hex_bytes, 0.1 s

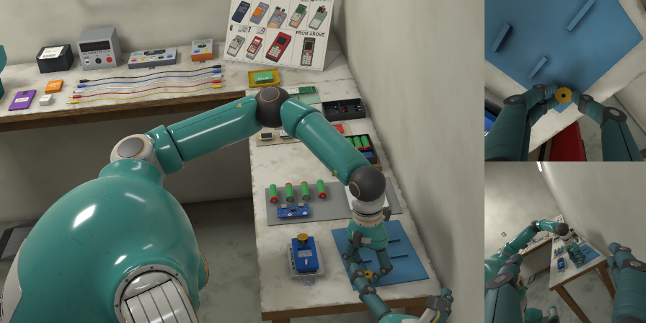R 168 713 759, 7 7 99, 90 42 -10, 126, tips 0 -75 146, 12 74 147, -12 74 147. L 170 974 1084, 0 100 -1, 72 0 -70, 17, tips 0 16 145, 12 -18 146, -12 -16 146. Base. Camera 995, -6 52 85, 99 11 0

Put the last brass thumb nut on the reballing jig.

8008008008008008000008008008008008008008008008008008007D9800800800FC8800800800800800800800800800800800800
